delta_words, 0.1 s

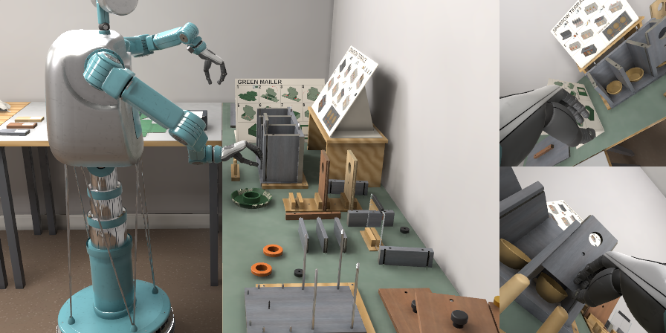R 37 707 1879, 79 61 4, 61 -80 3, 13, tips 15 38 125, 26 64 128, 7 67 129. L -139 485 2243, 0 100 0, -98 0 -20, 22, tips 15 -28 125, 21 -65 126, 4 -65 126. Base. Camera 788, 1 36 93, 100 -2 0

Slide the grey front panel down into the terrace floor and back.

R left 2 up 3 near 1 tipaway 0 close 2t500500500i498493498m500502501 L right 0 close 1t500501500i500500500m500500500 B500500500
